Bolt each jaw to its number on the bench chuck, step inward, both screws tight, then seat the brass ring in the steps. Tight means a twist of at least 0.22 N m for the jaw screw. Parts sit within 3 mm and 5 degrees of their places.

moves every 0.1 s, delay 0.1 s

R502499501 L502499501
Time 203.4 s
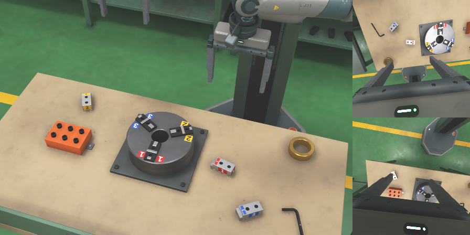C548 R459706537500600500595500470128e440630620 L538707463500600500405500530128e621651478

B504497500
B513490500
B526480500
B537472500
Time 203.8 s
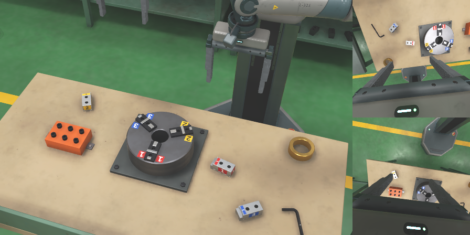C548 R456705535500600500595500470128e438630618 L536706462500600500405500530128e619651476

B543467500
B545466500
B542468500
B534474500
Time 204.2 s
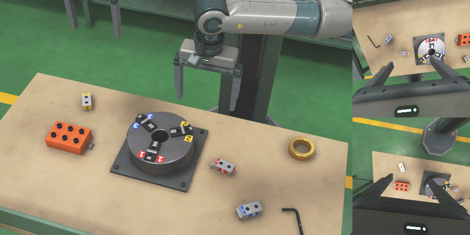C548 R435706520501600500595500470128e420630605 L514708447501600500405500530128e601652464

B523483500
B510493500
hold
hold
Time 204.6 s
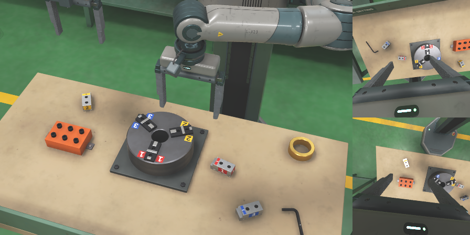C548 R427706515501600500595500470128e409630598 L506707441501600500405500530128e591651456

hold
hold
hold
R499500499
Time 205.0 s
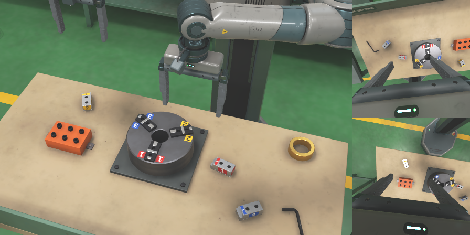C548 R428705515500600500595500470128e410630598 L507707442500600500405500530128e591651456

hold
hold
hold
hold
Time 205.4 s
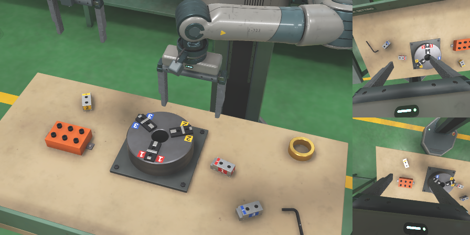C548 R428705515500600500595500470128e409630598 L507707442500600500405500530128e591651456

hold
hold
hold
R501498503500502500500
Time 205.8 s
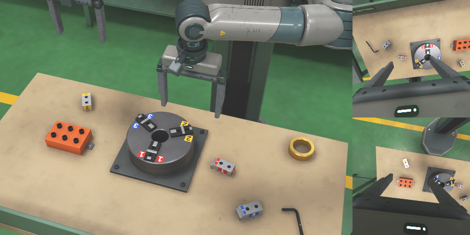C548 R428706515500600500595500470128e410630598 L507707442500600500405500530128e591651456

R498499504500504500500
R495500506499506501500
R492501508499509501500
R490501510499511501500
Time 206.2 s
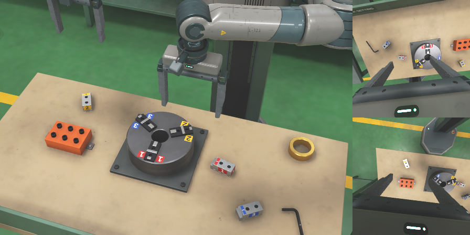C548 R427706516500600500594500465128e409631599 L507707442500600500405500530128e591651456

R488501512499514500500
R486502514499516500500e499505514
R484504516499519500500
R483505518499521501500
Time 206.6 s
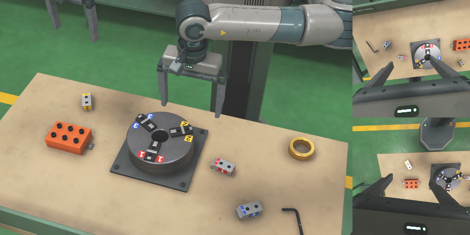C548 R422707520500600498587499451128e408633604 L507707442500600500405500530128e591651456

R482507519499523500500
R482509520499524500500
R482511521499526499500
R482513521499527499500
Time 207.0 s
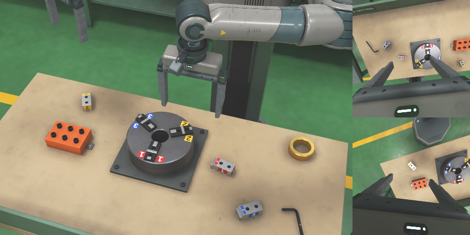C548 R416709526500600497571498429128e407637612 L507707442500600500405500530128e591651456

R483515522499529498500
R485517521499529498500e495522520
R487519521500530498500e494525519
R488522519500531497500e493528517
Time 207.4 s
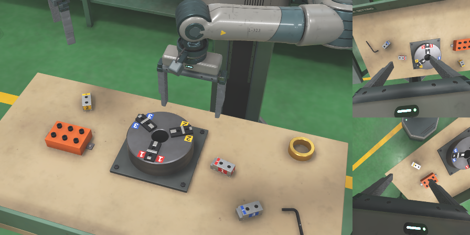C548 R410715533501600495544495410128e406644620 L507707442500600500405500530128e591651456

R490524518500531497500e493530515
R492526516501531496500e492532513
R495527514501531496500e492533511
R498529511501531496500e492534508
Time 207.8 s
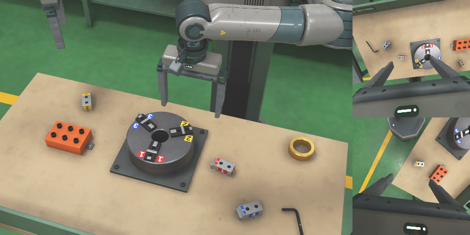C548 R406723538504600495508494401128e404654627 L507707442500600500405500530128e591651456

R501529507501530496500e491536505
R503529504502530496500e490538501
R505529502503529495500e489539497
R506529499503528496500e490536495
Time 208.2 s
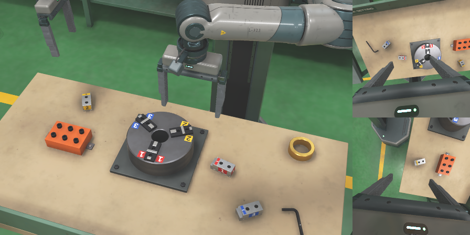C548 R406733541507600494473496404128e402665630 L507707442500600500405500530128e591651456

R508528496503527496500e490536492
R510526494503526497500e491532490 L502499501
R511524491503525498500e491530487
R512523490504524498500e490529484
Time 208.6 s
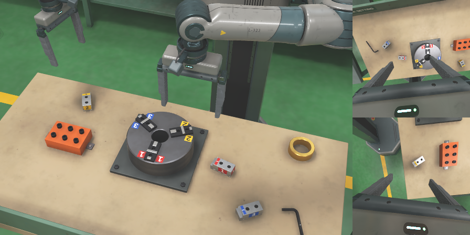C548 R408743539510599495444501417128e399676628 L507707442500600500405500530128e591651456

R513521489504523499500e491526481
R513519487503522499500e491522480
R512517487503520500500e492518479
R511514487503519501500e492516479
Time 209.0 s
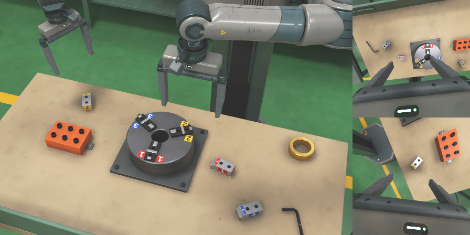C548 R412751535511599496424506435128e396684623 L507707442500600500405500530128e591651456

R511512487503518501500
R511511487503518502500
R510509487503517502500
R509508488502515503500
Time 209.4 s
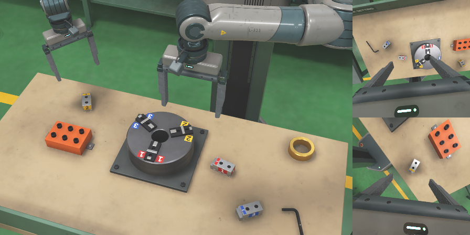C548 R415755530509600498412507453128e394689617 L507707442500600500405500530128e591651456

R508506489502514503500e496505480 Le497502500
R507504490501513503500e496502482
R506502490501512503500e496500482
R505502490501511503500e496500482
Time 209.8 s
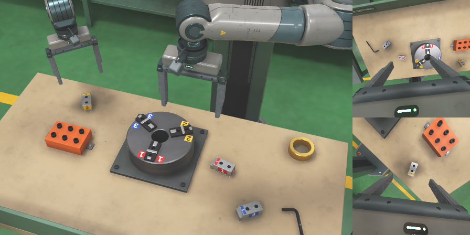C548 R417758527506600499406505467128e393691611 L507707442500600500405500530128e591651456

R504502493501509503500e497500484
R504501494501508503500e497500486
R503500495500507503500e498499488
R503499497500506502500e498499490
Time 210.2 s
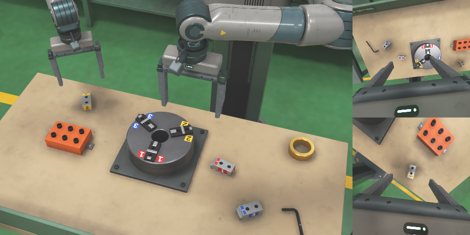C548 R418759524502600500402502478128e392691606 L507707442500600500405500530128e591651456

R502499498500504502500
R502499498
hold
R502499500500501500500
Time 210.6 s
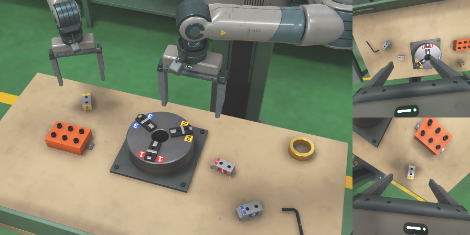C548 R418759523500600500402500482128e392691604 L507707442500600500405500530128e591651456

hold
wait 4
R502498501
R502497501
hold
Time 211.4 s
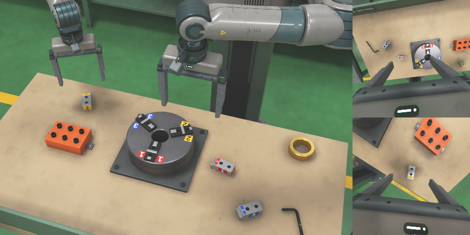C548 R418759523500600500401500483128e392691603 L507707442500600500405500530128e591651456

hold
hold
R502505501500500500483 L504504502500504500497
R502514501500500500460 L506511503500509500488
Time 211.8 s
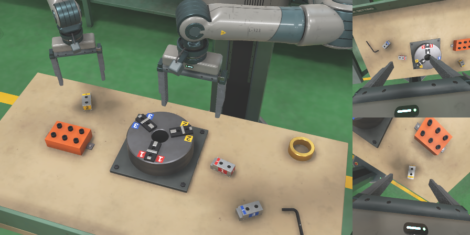C548 R419758523500600500401500483128e392691604 L507707442500600500405500530128e591651456

R502527501500500500460 L511524504500519500500
R501536501500500500460 L516537505500529500487
R501535501500500500465 L522550507500539500500
R501528501 L525559509500546500487e526539486
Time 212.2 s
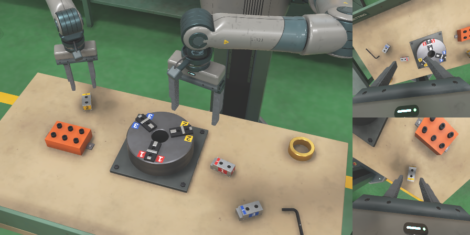C548 R419768523500600500401501483052e392692603 L511716443500600500414500551103e594656454

R501516500e500502497 L528564510500550500500e527542487
L528566511500552500487e527544488
R501500500 L528566511501552500500e525544490
L528566511501552500487e524544492
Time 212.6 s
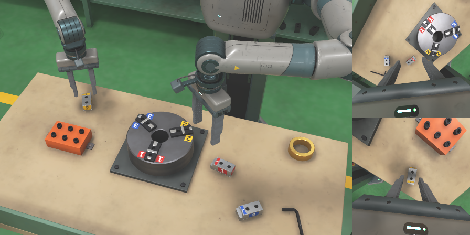C548 R419773523500600500401500483052e392693603 L519737446500600499456501590077e603669449

L527566510501552500500e525544494
L527565510500551500491e524543496
L525560510500547500500e521538498
L522553509500542500497e517531499
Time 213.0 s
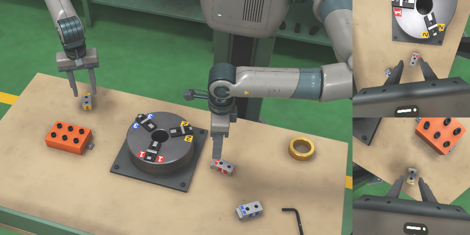C548 R419773523500600500401500483052e392692602 L528759449500600500514500599055e612683447

L517539507500532500500
L512526504500522500500
L507513503
L504505501500505500500
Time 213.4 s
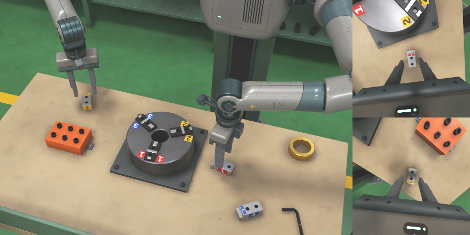C548 R419773523500600500401500483052e392694603 L533772451500600500548500588052e617692446

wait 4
L501499501
L502499501
L502498502
hold
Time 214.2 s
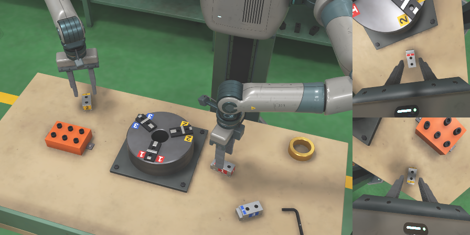C548 R419773523500600500401500483052e392694603 L533773451500600500550500586052e617693447

hold
hold
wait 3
L501505500
L501511500
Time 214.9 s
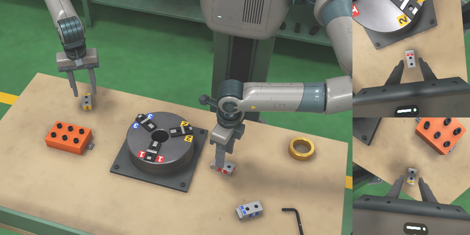C548 R419773523500600500401500483052e392694603 L534773451500600500550500586052e618693447

L501520500
L501524500
L501525501
L501520501
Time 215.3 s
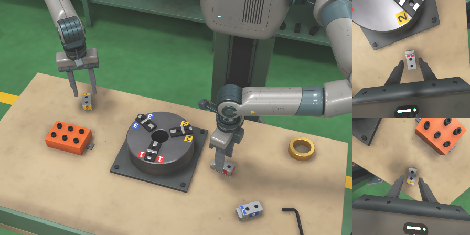C548 R419773523500600500401500483052e392694603 L534778451501600500550499586052e617696447

L501512501
hold
hold
hold
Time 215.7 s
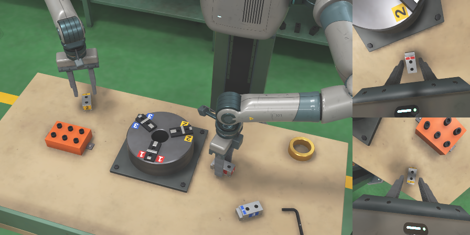C548 R419773523500600500401500483052e392694603 L534784451501600500550499586052e617700447

L501499501500500501460
L501499501500500501460
L501499501500500500460
L501499501500500500490
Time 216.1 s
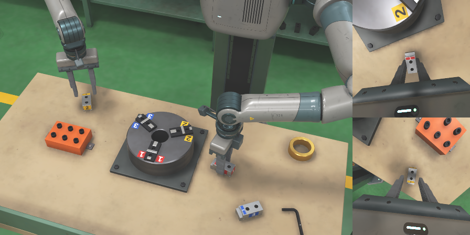C548 R419773523500600500401500483052e392694603 L534784451500600500550500586032e617700447

L501498501500500500490
L501491501500500500490
L500480501
L496460500500503500500
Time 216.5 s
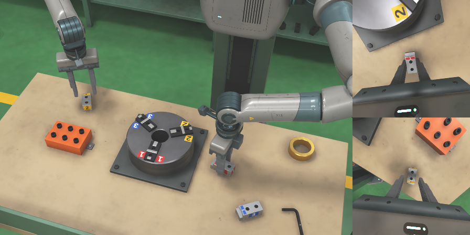C548 R419773523500600500401500483052e392694603 L534783451500600500550499586032e617700447

L491445501499507500500e492466498
L479438502500516500500e481464499
L466442502500525500500e468467500
L449457503500537500500e450478502
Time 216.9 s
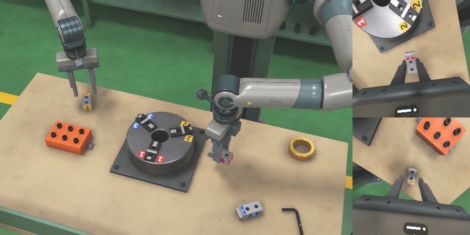C548 R419773523500600500401500483052e392693603 L529766451500600500559500580032e615690446

Re500502498 L436470503500547500500e435486506
L428481504500553501500e426493510
L424486504500556501500e425498514
Re500500498 L426488504499555501500e425499519
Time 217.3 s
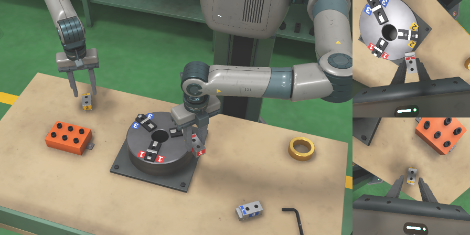C548 R419774523500600500401500483052e392693603 L508757452501600501592499539032e596684448

L431490504499552501500e428501522
L443495504499544502500e440503521
L456499502499533502500e454504518
L474506501499521501500
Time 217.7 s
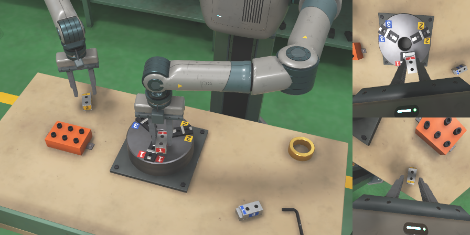C548 R419773523500600500401500483052e392693602 L485755453501600501599499483032e572684454

L488512500500511501500
L497511500
hold
hold
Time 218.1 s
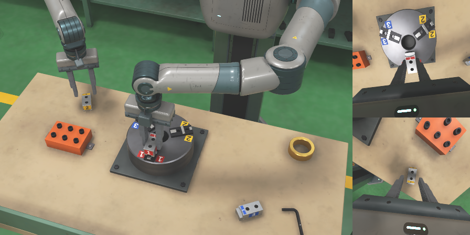C548 R419773523500600500401500483052e392693602 L480758453500600501595500470032e565687457

hold
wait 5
L501502501
L501506501499501500500
L501509501
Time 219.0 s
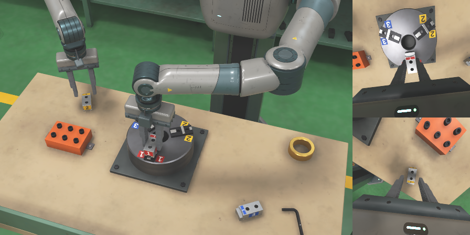C548 R419773523500600500401500483052e392693602 L480759453500600500595500470032e565687457

L501508501
hold
hold
hold
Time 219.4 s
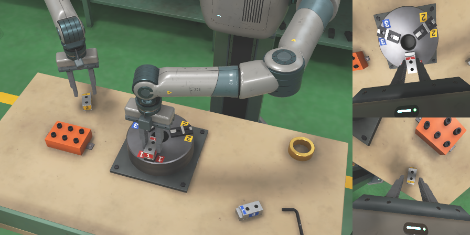C548 R419773523500600500401500483052e392693602 L480762453500600500595500469032e565689457

R501505500
R500511500
R500519501
R501523501
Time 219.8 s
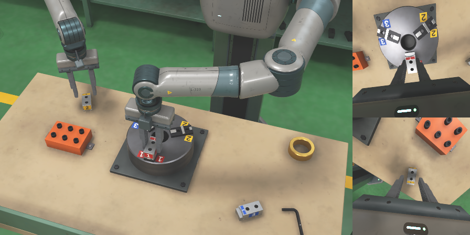C548 R419775523500600500401500483052e392693602 L480762453500600500595500469032e565689457

R501523501
R502519500
R501512501
hold
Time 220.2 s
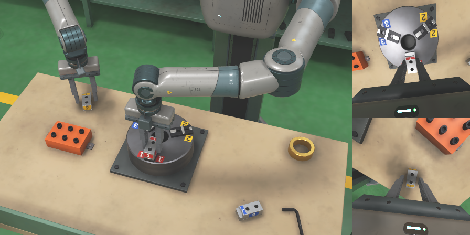C548 R419783523500600500401500483052e391695601 L480762453500600500595500469032e565689457

R501501501
hold
hold
L501498501
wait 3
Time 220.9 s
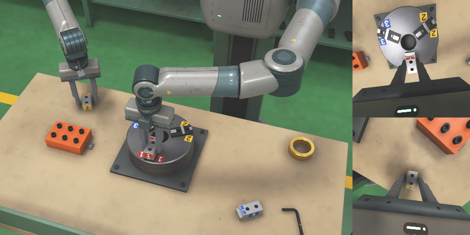C548 R419784523500600500401500483052e391695601 L480762453500600500595500469032e565689457

hold
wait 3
R501498501500500500460 L501499501500500500512
R501498501500500500460
R501499501500500500468
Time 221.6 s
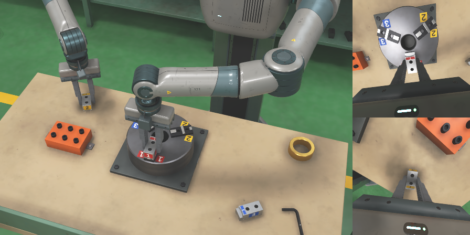C548 R419784523500600500401500483031e391695601 L480762453500600500595500469043e565689457

hold
R501497500 L502498501
R501490500 L502494500
R501479500 L503487500
R502459500 L504477499500498501500
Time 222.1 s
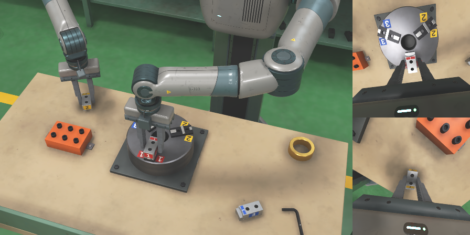C548 R418783523501600500401501483032e391695601 L480761453501600500595499469044e565689458

R505443499499498501500 L508471498500495501500
R512432495500495501500 L515474494500489501500
R520433489500490500500 L524484489500481500503
R532443481500483500500 L535493481500470500500e530496488
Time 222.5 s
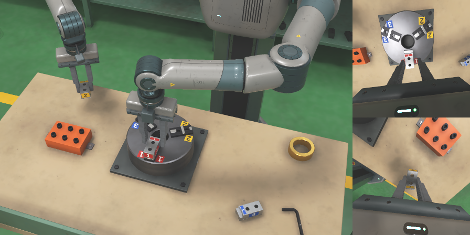C548 R420765522500600500402500480032e392692602 L482753452500600500597500476044e567685456

R544457473500476500500 L545499474501460500500e539496486
R555473467500470500500e500493436 L553502470501454500500e546498484
R563485463500465500500 L557504469501451500500
R566492462500463500500 L558503468500449500500
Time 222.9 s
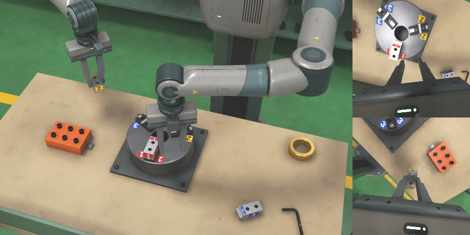C548 R434752513500600500411500454032e391690588 L497753443500600500598500521047e580683452

R567497462500463500500 L559505469500448499503
R567498461500463500500e519497417 L559504468500448499500e549501493
R567498461500463499500e526496418 L559503468500449499500e549499495
R567497461500463499500e531497420 L558503468500449500500
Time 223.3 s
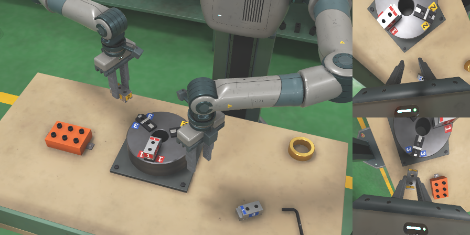C548 R456752499500600501439500421032e395689561 L516755432500600500569500572050e598684448

R568497461499463500500e537498422 L559503468500449500500
R568498461499463500500e540500426 L558504469500449500500
R567499461499464500500e544501430 L556507470500451500503
R565497462500465499500e548500435 L550512473500456500500
